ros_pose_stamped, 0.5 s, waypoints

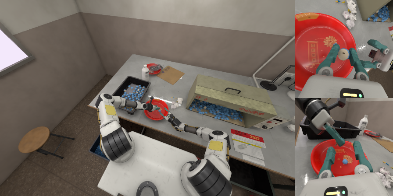R 489 43 871, 50 87 1, 77 -45 46, 46. L 516 109 858, 55 -57 -61, -51 -81 30, 22. Camera 14 26 1675, 57 21 -80, 34 -94 0
right_pose: {position: {x: 0.4889, y: 0.0430, z: 0.8715}, orientation: {x: -0.510, y: -0.485, z: -0.682, w: 0.201}}
right_gripper: {position: 0.0460}
left_pose: {position: {x: 0.5161, y: 0.1092, z: 0.8583}, orientation: {x: 0.878, y: -0.188, z: 0.364, w: 0.246}}
left_gripper: {position: 0.0220}

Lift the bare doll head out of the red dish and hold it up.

right_pose: {position: {x: 0.4855, y: 0.0478, z: 0.8633}, orientation: {x: -0.527, y: -0.440, z: -0.697, w: 0.207}}
left_pose: {position: {x: 0.5033, y: 0.0869, z: 0.8749}, orientation: {x: 0.815, y: -0.240, z: 0.428, w: 0.308}}
left_gripper: {position: 0.0000}
